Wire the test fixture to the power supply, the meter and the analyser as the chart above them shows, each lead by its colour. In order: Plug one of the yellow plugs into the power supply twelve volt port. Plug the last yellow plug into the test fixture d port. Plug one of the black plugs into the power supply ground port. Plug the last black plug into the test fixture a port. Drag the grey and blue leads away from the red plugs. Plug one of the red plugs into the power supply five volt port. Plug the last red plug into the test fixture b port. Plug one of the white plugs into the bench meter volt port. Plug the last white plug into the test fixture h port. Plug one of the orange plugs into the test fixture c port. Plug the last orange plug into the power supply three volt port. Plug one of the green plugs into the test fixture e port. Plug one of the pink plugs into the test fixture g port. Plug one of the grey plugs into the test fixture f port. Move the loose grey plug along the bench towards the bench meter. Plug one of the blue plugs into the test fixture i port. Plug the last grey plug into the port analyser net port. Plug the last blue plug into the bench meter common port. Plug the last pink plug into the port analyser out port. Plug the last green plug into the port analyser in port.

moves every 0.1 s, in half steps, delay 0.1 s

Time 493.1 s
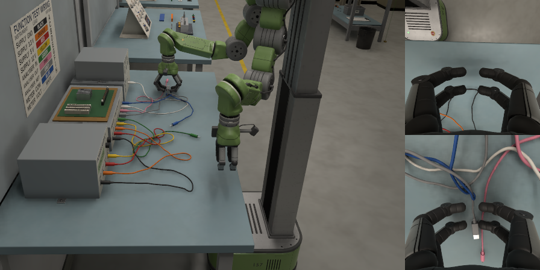C530 R468694695500600500400500506020t519482630i518518631m482518631r482482631e545640699 L527676512500600500506500400020t518518631i518482630m482481630r482518631e556635581

hold
hold
hold
Rt500499500m500501500r500499500
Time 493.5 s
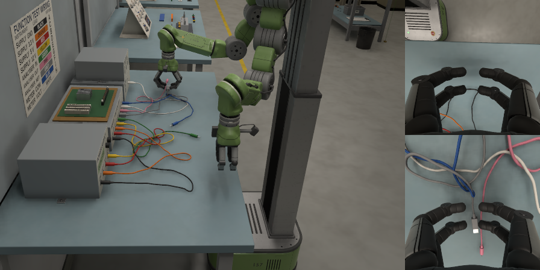C530 R468691695500600500400500506020t519482630i518518631m482518631r482482631e545640699 L527676512500600500506500400020t518518631i518482630m482481630r482518631e556636581

R501504503493496508500i500501500
R501510503486492517500
R501516503483492522500
R501516503482494524500
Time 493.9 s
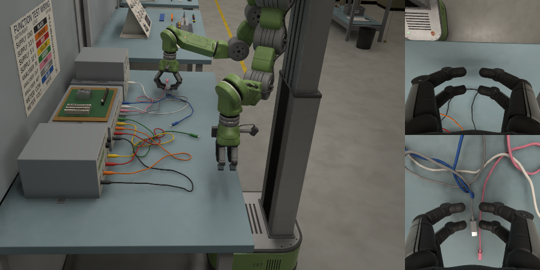C530 R468693695491599492400491503022t519481630i518519631m482519631r482481631e550641700 L527676512500600500506500400020t518518631i518482630m482481630r482518631e556635581

R501522503486496517500
R501526503
R500518500
R500506500499500502500
